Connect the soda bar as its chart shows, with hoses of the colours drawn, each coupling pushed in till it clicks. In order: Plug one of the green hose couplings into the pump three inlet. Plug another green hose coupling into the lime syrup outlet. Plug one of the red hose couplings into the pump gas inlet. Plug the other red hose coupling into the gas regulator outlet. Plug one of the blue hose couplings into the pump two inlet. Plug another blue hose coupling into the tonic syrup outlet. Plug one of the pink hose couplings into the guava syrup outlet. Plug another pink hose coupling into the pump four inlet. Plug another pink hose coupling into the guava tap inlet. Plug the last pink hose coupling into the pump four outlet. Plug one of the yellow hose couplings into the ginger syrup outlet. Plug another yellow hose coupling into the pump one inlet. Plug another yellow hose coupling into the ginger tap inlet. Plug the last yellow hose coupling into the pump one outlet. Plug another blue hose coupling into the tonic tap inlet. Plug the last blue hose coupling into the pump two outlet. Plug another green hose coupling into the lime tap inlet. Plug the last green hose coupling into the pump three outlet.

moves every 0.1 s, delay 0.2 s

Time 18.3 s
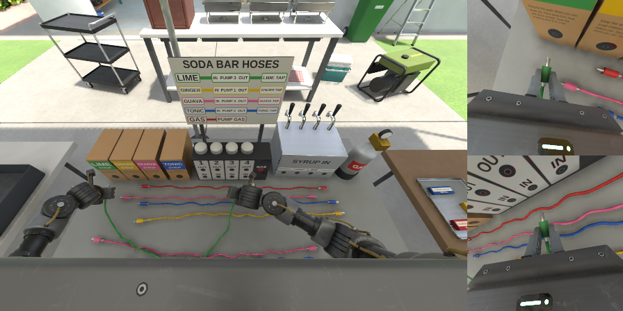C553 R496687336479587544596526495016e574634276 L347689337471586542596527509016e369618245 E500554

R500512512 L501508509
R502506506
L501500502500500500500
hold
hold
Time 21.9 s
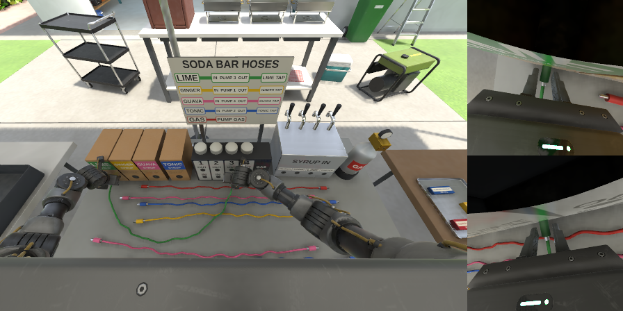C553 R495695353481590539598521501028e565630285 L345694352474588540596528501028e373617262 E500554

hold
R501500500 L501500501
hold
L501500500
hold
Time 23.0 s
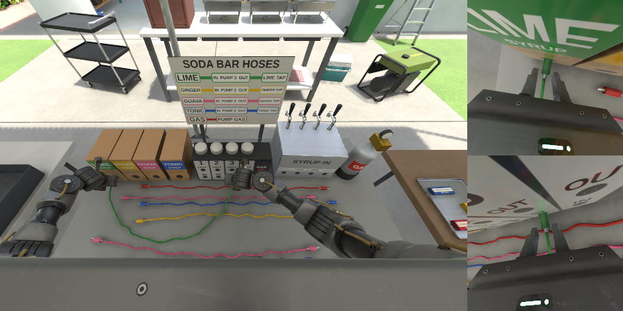C554 R498688347480589541597523500028e574634278 L347689347474588540596527505028e371618251 E500554

R552494497502513504500 L515492491508484498500e508508479
R555500503500517501500 L515496494508484498500
R554501504498519499500 L515498496508484497500
R552501503498519498500 L514500497508485496500
R551501503498519498500e516499488 L514501498507485495500
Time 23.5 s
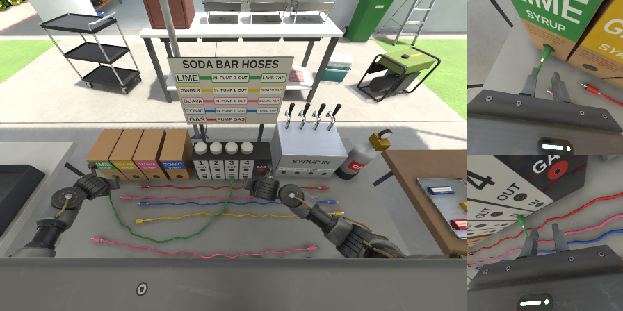C553 R519683342481585549593531482028e590634268 L353684341465583544592522532028e374622242 E500554

R550501503498519498500e514498490 L514501500507485494500
R549501503497519498500e510499490 L514502501506485494500
R547501503497519498500e507500490 L513503502506485493500
R546501503497519497500e505500491 L512503502506484493500
R546500503498519497500e504500493 L512503501506484493500
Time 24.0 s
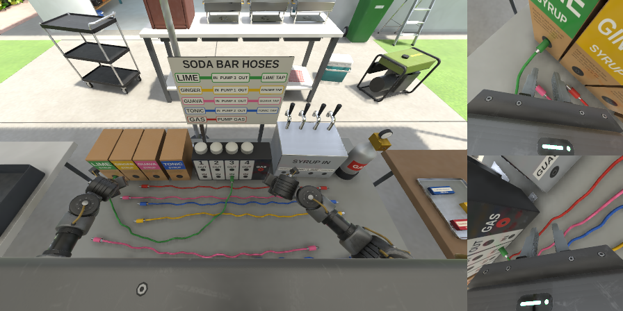C553 R545683344500587549583527451028e597634261 L360684341461581545581508558028e381627240 E500554

R546501502498519498500e503500495 L512502501505485493500
R545501502498519498500 L512502501505485493500
R545500503497519497500 L512502502505484493500
R544501503497519497500 L512503501505484493500
R544501503497519498500 L512503501505485493500
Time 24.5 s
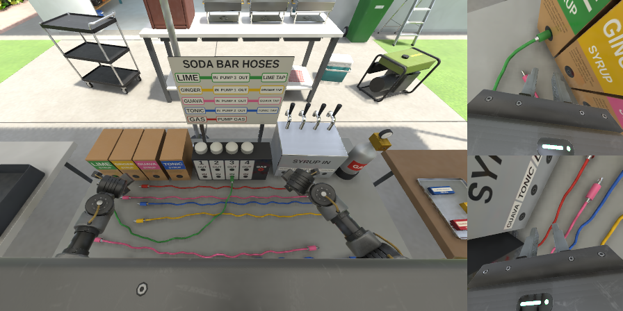C553 R569684345519589542562522425028e599634257 L367685341459581542562491578028e389632241 E500554

R545500502497519498500 L513503501505485493500
R542500502496518497500 L514503501504484493500
R538501502495518497500 L514503501504484494500
R534503502494517498500 L515503502505484494500
R532506500493517498500 L516504502505484494500
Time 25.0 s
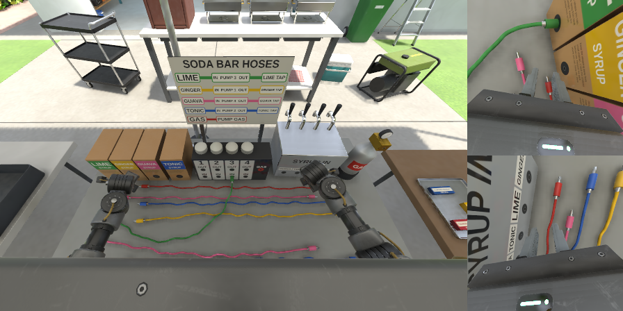C553 R592684346534590527534515407028e599634259 L373687342459583537536477591028e396635244 E500554

R530508499493516498500 L516504502504485494500
R528510498493514499500 L515503501504487496500
R523510499495511499500 L513502501503490497500
R517509499498507499500 L509502500502493498500
R511506499499504499500 L506501501
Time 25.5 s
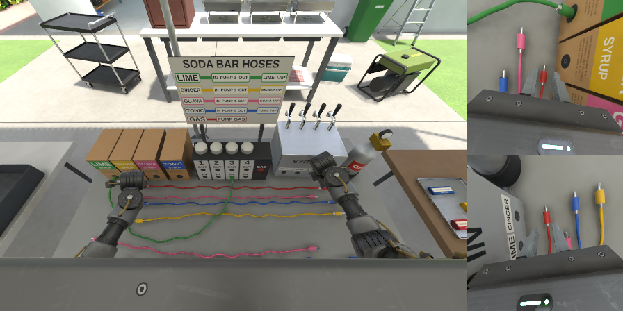C553 R608688346541591505506502400028e597632267 L381688343458585533508468594028e400636249 E500554

L502500500501499499500
R501500500 L500500500
hold
hold
R500509500500500501500 L500508504499500500494
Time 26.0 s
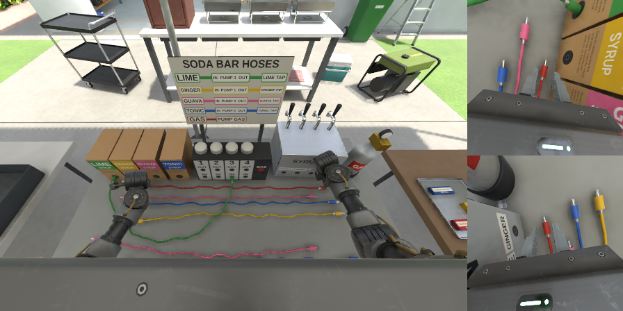C553 R613690346542591499499500400028e598631270 L384689343458585532501465594028e401636250 E500554

R500519500501500502500 L500515507
R500523501 L501514506
R500521501 L501509504
R499517500 L500511504
R499513499 L499515505
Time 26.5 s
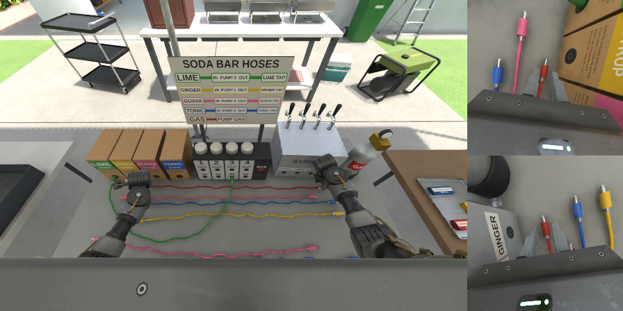C554 R613697346541591500499500400028e597631270 L384693345458585531501466594022e404637253 E500554

R499508500 L500515505
R500504500 L501511504499500499500
L500506499495500500500
L499503494489500500500
L498502492486500500500
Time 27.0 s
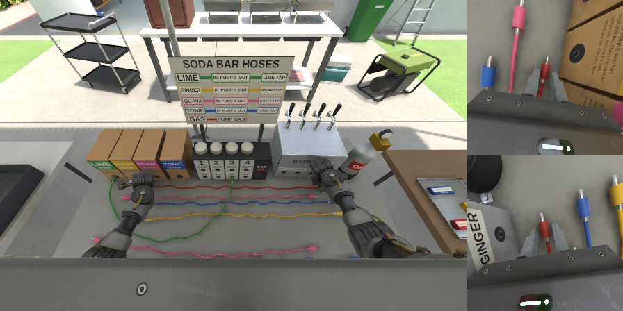C553 R613703346541591500499501400028e596631272 L384700347458586531501467594022e408638256 E500554

L498503491486500500500
L498502491486500500500
R500501500500500500472 L499502491486500500477
L500502495491500500500
L500503498
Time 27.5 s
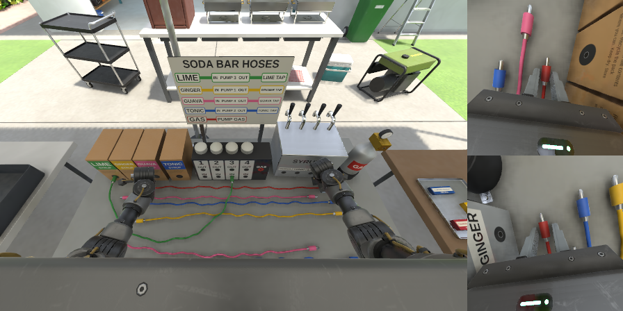C553 R613703346541591500499501400028e596631272 L383701343458590509501490600022e406635265 E500554

L500503499499500500500
hold
hold
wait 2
R498488501 L503488500
R495476500500498500500 L507474500501502500500
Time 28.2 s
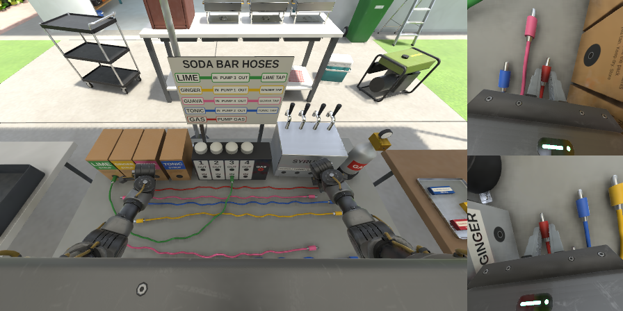C553 R613703346541591500499500400016e596631272 L383702343458591504501496600016e406634266 E500554

R495469500501493498500 L512466501506506500500
R497471498501487496500 L516468499510511499500
R501473498503483496500 L520473499513514499500
R503477497503482496500 L523481500513514499500
R506480498504483497500 L529488500512514499500e495503471
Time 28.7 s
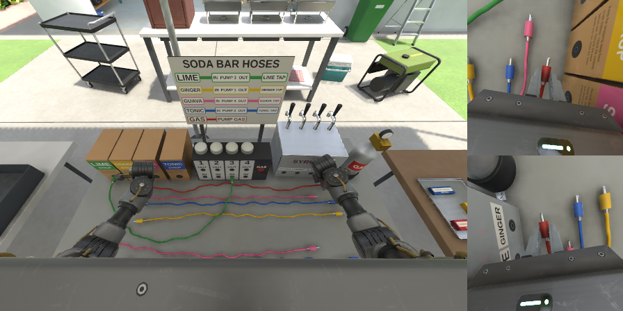C554 R612692346543590505509502400016e599631267 L388690342459590514509489599016e400634260 E500554

R506482499504483497500 L535491499511516498500
R508483498503483497500 L544492498509517497500
R510483497503483496500 L552492497507518497500
R513482497501484494500e521490487 L557492497506518497500
R516481497498484492500e521488492 L557492497505519497500
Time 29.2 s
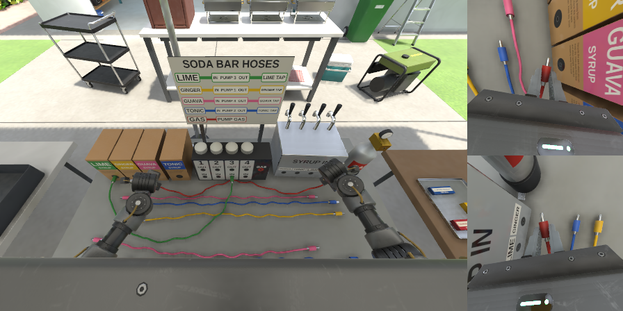C554 R614681345544586525539506408016e608630256 L404683342469586541534470589016e399636246 E500554

R517481496496485491500 L557493498504519496500
R516482496495486491500 L557493498504518495500e517506490
R516481496495486490500 L557492497505518495500e517506491
R516481496494486490500 L557491496505518495500e519506492
R516482495494486490500 L559491496504518495500e524507493
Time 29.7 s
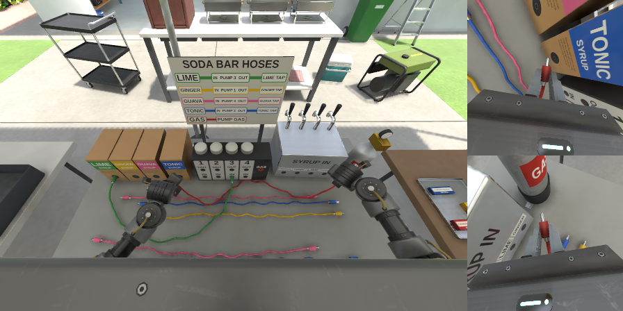C554 R622672343547581535564497423016e618625251 L433679341490583556559460570016e403638242 E500554

R515482496494486490500 L560492496504517494500e525507496
R516482496494487490500 L560492497503516494500e525506498
R515482496493487490500 L560492496503516494500e525505501
R515482496493488489500 L559492496503516494500e525504504
R515482496493488489500 L559492496502516494500e525504507
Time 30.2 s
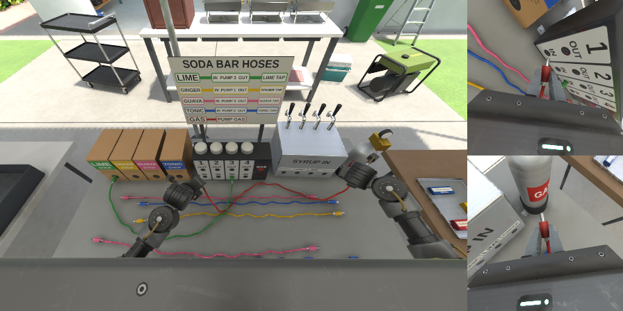C553 R630661341552576540579475444016e626619248 L466675339518577561573448544016e416641240 E500554

R516482496493488489500 L558492497502516495500e525503511
R515482496493488489500 L559492497502516496500e525502514
R516482496492488488500 L558492496502515496500
R516481496492489488500 L558491496502515497500
R517480495491490488500 L557492496502515498500
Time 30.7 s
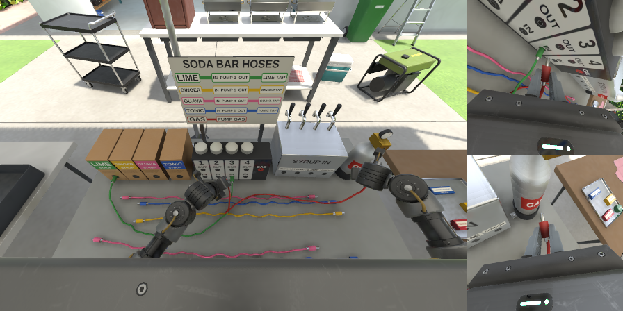C553 R638653339557570542582455465016e631614246 L493671338539573556578441522016e427642245 E500554

R517480495491492487500 L556493497501513499500
R519478498490492487500 L555497501499509502500
R520476503490492488500 L550503506497506507500e532490534
R515482511492492491500 L534512515497504508500
R509488519494492493500 L517519521498502506500
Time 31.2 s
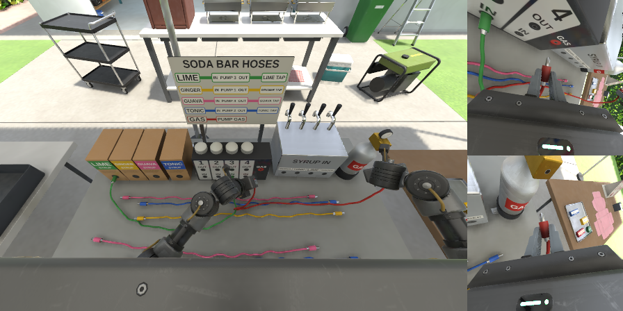C553 R648641338565563543573432490016e633612247 L526668337552572546580441502016e446640259 E500554

R503494521496494496500 L506518519499501503500
R500498516 L500513513
R499499508 L499506506
R499498502501499500500 L499502501
R500499499
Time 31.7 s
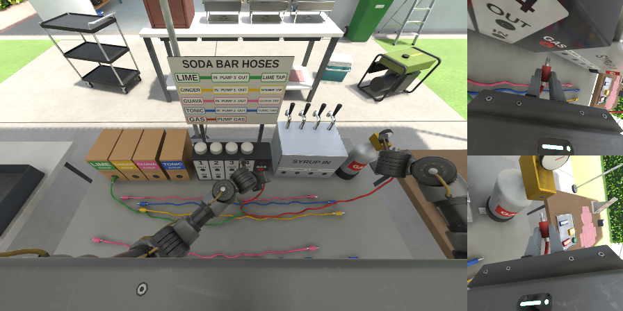C554 R651637345566561543567426502016e636607253 L533675345547577543585447501016e451636267 E500554

hold
L499500500500500500500
L499500500
hold
hold
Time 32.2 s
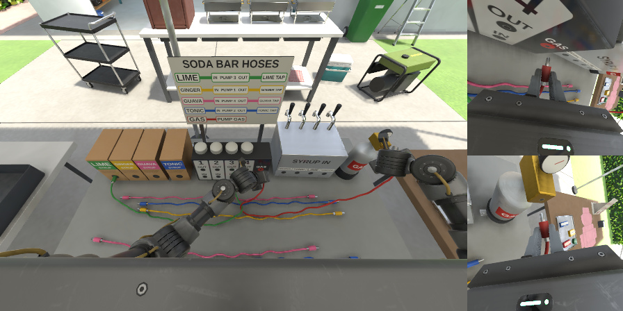C553 R651637346566561545567426502016e638605254 L532675345547577543585447501016e450636268 E500554

hold
hold
R502498505498501500500 L498502505499501500500
R503497510497502499500 L495504510e497496510
R502497512498502499500 L496503512499501499500e496495514
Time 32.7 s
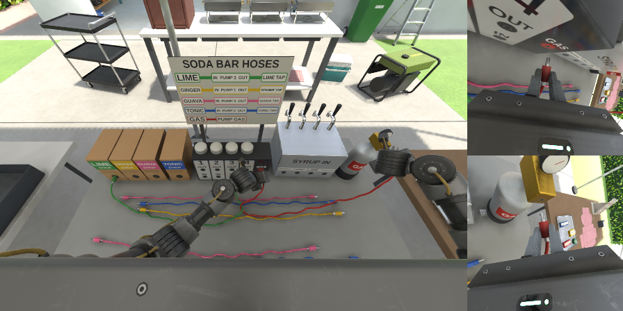C553 R651637346566561544567426502016e636606255 L532676345547577543585447501016e451636268 E500554

R501498512 L497501512e497495514
R500500512 L500499511e501496512
R501499511 L500499511
R500499507 L500500508
hold
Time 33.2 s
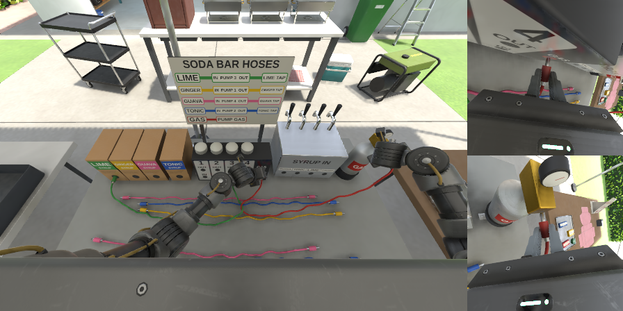C554 R652636351567561541567425502016e635606260 L531677350549577541585447500016e450634274 E500554

R500500503
hold
hold
R499501510 L499500512501498500500
R499501517501499500500 L498500519
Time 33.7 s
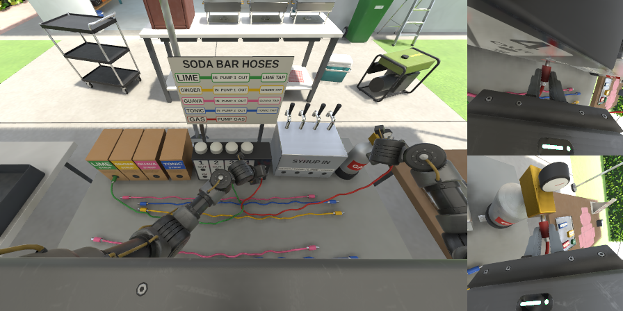C553 R652636353567561541567425502016e635606263 L531676352549577541585447500016e450634276 E500554

R499502518 L498500519501498500500
R499502515 L498500519
R499502515 L498501517
L498501515502497499500
hold
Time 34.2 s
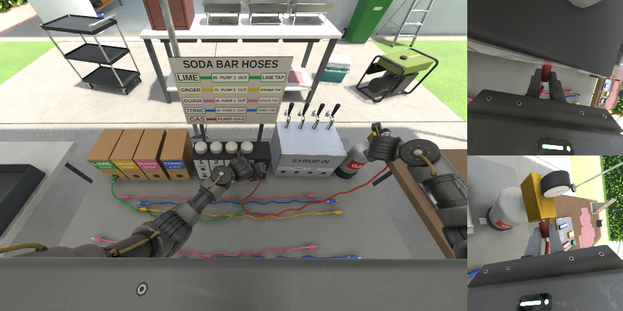C553 R652636358568561541566425502016e636603268 L531677357548578541585447500016e452632280 E500554

hold
R499501507 L498500509501499500500
R500500503 L498500503
R500500499499499500500 L498500500501499500500
R500499497 L499500498500500500500
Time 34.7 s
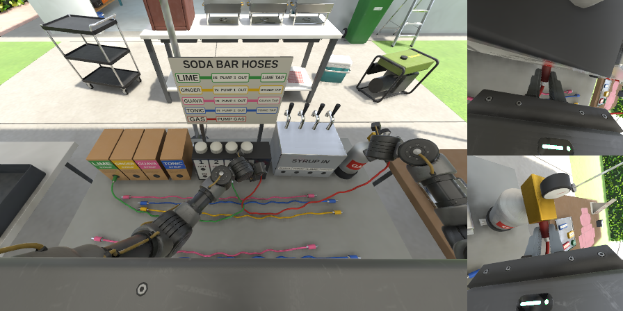C553 R651636357568561541567425501016e635604266 L531676356549577540585447500016e451633278 E500554

hold
R499499499500499500512 L498500499501500501512
R500499499500500500500 L499500499
hold
hold
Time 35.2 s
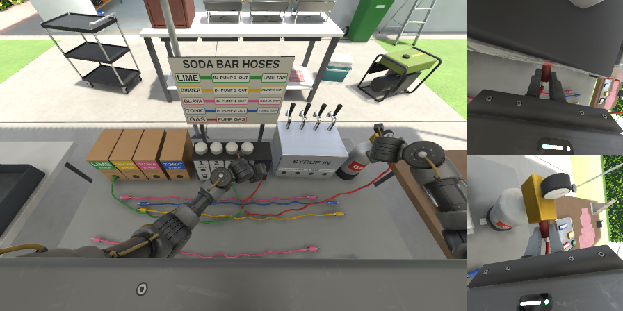C554 R652636355567561541567426502016e635604263 L531676354549577541585447499016e451633276 E500554

hold
hold
L499500500
R498500501 L498500500
hold
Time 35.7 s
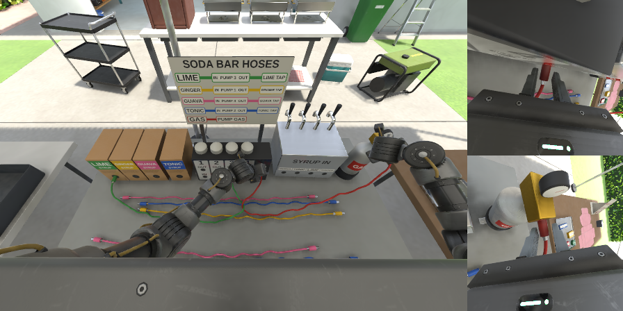C553 R652635355567561541567425502028e635605264 L531676354548577541585447499028e451633276 E500554

hold
hold
R492493490 L495492490500499500500
R484488479502500501500 L488483479500498499500
R477490469508502502500 L477478471502495496500
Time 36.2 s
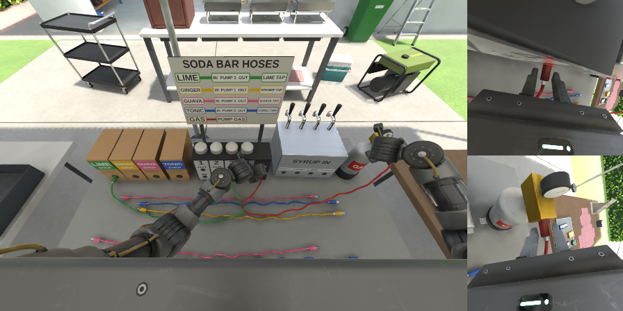C553 R652636355567561541567425502028e635605264 L531676354548577541585447499028e451633276 E500554

R474495466514503503500e496513466 L466478468503492494500
R476506473516504507500e517490469 L455487473502490495500e460514461
R483517484514505510500 L447497483501488497500
R489524492511509512500 L443505492498486499500
R491526496508512513500 L441509495495484502500
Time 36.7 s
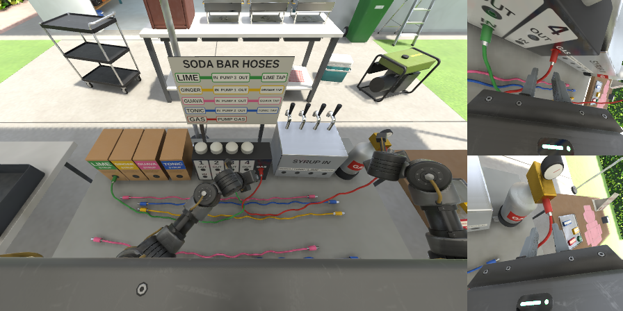C553 R640634342564558550572432486028e634611251 L515667341547573549581442508028e435641257 E500554

R491525496507514514500 L439509495493483504500
R491522495507514513500 L438509494493483504500e476500482
R491521494507514513500 L438509493493482504500
R492521496506514512500 L439508494493482505500
R492522497506515512500 L441509494493481505500
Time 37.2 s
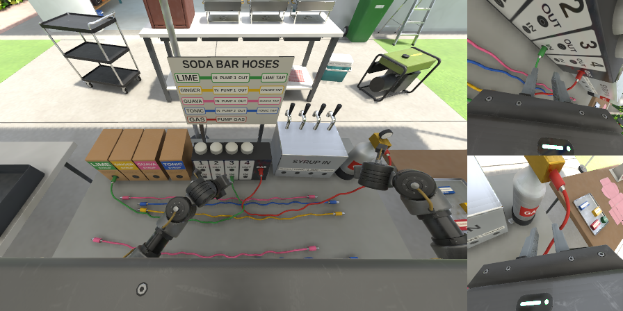C553 R636646339561565545579454460028e630615248 L484672336530579553577447536028e422642245 E500554

R492522497506516511500 L442509495493481505500
R491522495505516511500 L442509495493481506500
R491521495505516511500 L443507494493482506500
R492521495505516510500 L443507494493482506500
R492522495505516510500 L445508494493481506500
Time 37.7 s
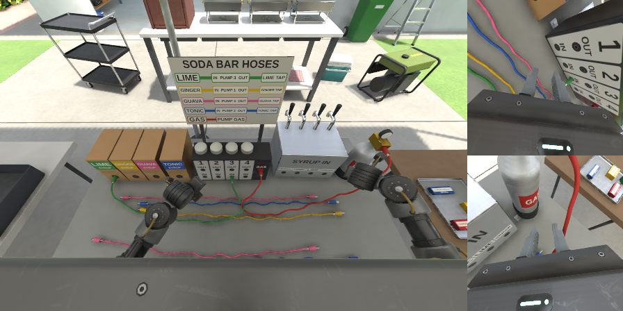C554 R632657337558573536573473437028e623621247 L457676333508587549565458563028e413641240 E500554

R492522495505517510500 L446508495493482506500
R491523494504517510500 L446508495493482506500
R491522494503517508500 L447508494494482506500
R492522494502518508500 L447507494494482507500
R492521494501519507500 L449507494493482507500
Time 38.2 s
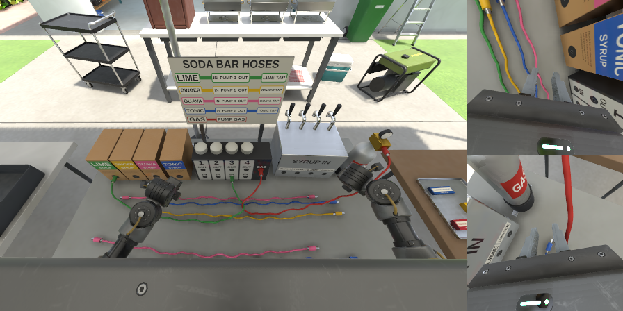C554 R628668334553581526554491416028e615627247 L429680330485592537545473585028e404638240 E500554

R491522494499519507500 L451507495492482507500
R491523494499519506500 L457508495492483507500
R491525493500518506500 L462510495491484506500
R491524492501516505500 L466512495491486505500
R491522493501514505500 L471513494493488504500
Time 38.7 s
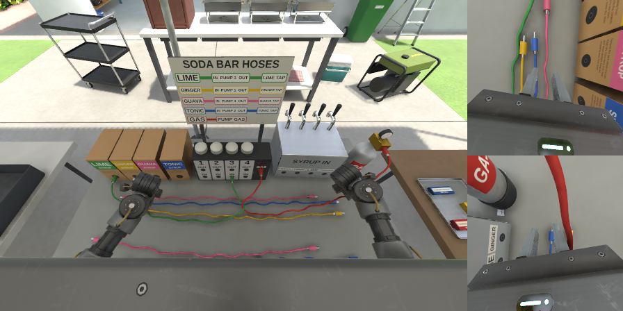C553 R623680331548587509524497403028e606632250 L403684327465592518518488598028e396635245 E500554

R493518495502510504500 L477511495496491503500
R495513496502506502500 L484509496498495502500
R498507497501503501500 L492505498499497501500
hold
hold
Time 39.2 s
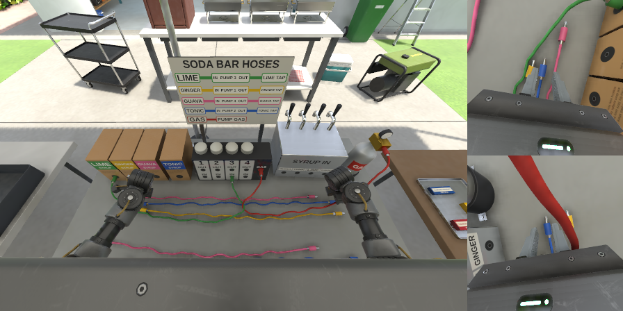C554 R619690328543590501502500400028e602634251 L389690325458591500499499600028e395634249 E500554

L500500500
hold
R499505499 L496501500500501500485
R499514499 L489502500
R500521500501500501500 L484504500499500499500
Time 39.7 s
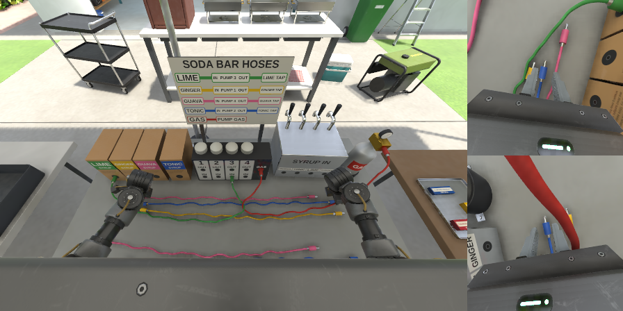C553 R619691328542591501502500400028e602634251 L388690325458591500498499600028e395634249 E500554

R500522500 L482505499
R500520500 L486507500
R500516499 L492511500
R500511500 L498516500
R500507500 L500520500
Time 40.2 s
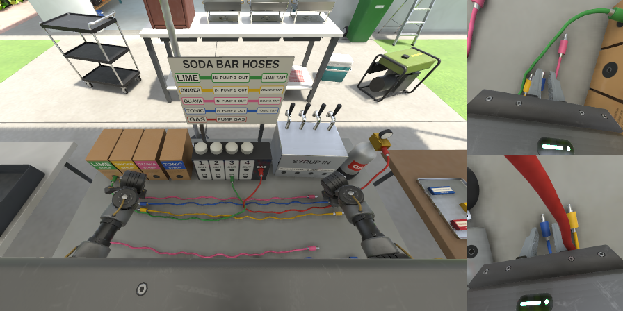C553 R619700328542591501502500400028e603633252 L381693325459591499498500600013e395634248 E500554

L500518500
R500501500 L501514500
R500500500500500500472 L501509499500500500517
hold
L500500499
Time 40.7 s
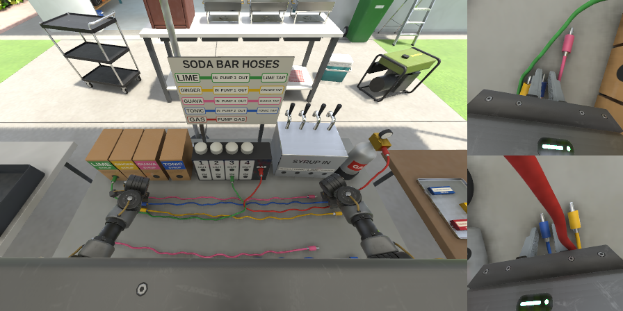C553 R619703328541591501502500400028e604633253 L381701325458591499498500600013e397635250 E500554

hold
hold
hold
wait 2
L508500500
L515500500501500499500
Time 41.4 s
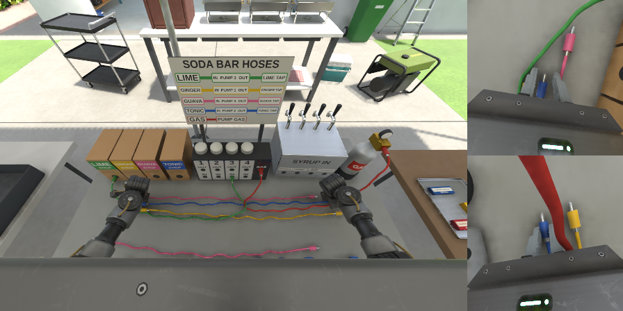C553 R619703328542591501502500400016e603633253 L381702324458591499498500600030e398635250 E500554

L519500500
L518500499500500500470
L512501500500500500500
L505502500
L501502500
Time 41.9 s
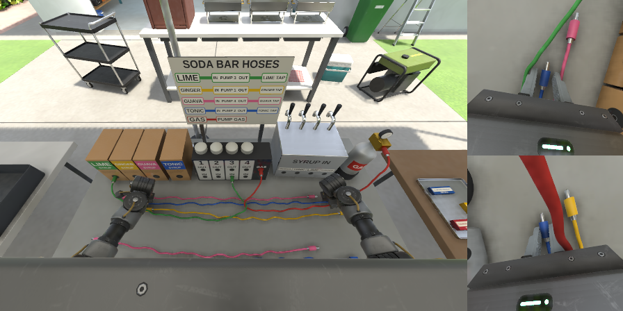C553 R619703328542591501502500400016e603633253 L388702324459591500498500600030e398635250 E500554

hold
L500502500
hold
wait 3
R498487500 L502492500
R497473500501498500500 L504482500501501500500
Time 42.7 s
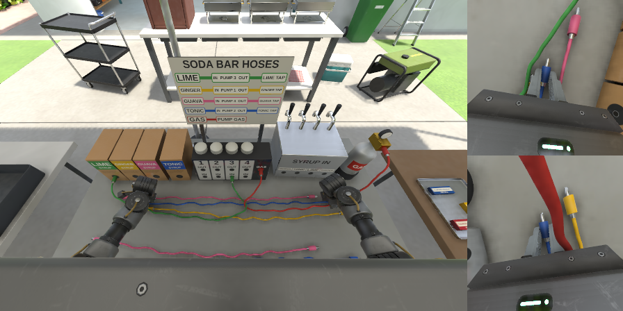C553 R619703328542591501502500400016e603633253 L389702324459591500498500600016e399635250 E500554

R496463500505493499500 L505476500502505499500
R496461499509488498500 L507478499503509499500
R497463500511485497500 L507482500504512499500
R498469501511485496500 L507486501505512500500
R498474501511485495500 L507490502505513500500
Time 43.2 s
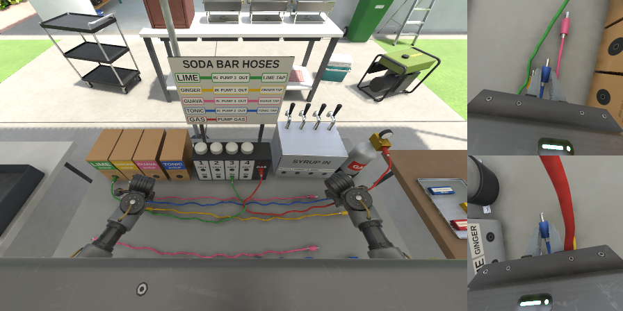C553 R617687328542590514513509401016e605633246 L392693324460591506507496600016e396635247 E500554

R496475501510484495500e546470488 L507491502505513500500
R491474501508483496500e542470493 L507492502504513500500
R486472501506482497500 L507493502505513501500
R474475500505482499500 L507495502505513501500
R464479500505482501500 L506495501505513501500e487493490
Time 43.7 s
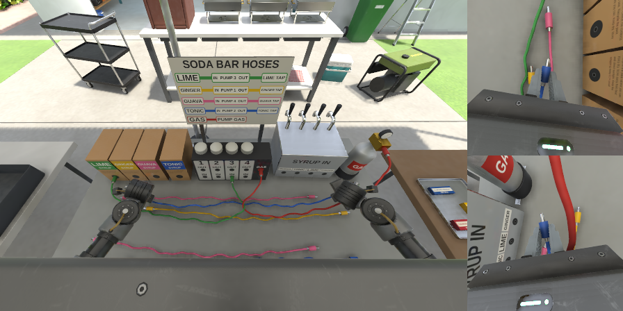C553 R614673328542581540541523412016e624621238 L395688325463590523530488595016e392633240 E500554

R453488500504482504500 L508496502504513500500e488493492
R445496501502482506500 L508496503504513501500e486492494
R441501501502483508500e497504512 L509497502504513501500e488493494
R440502502502483508500e492508511 L510498502504513500500e488493495
R441502502502484508500e488511510 L509498502504513501500e487491498
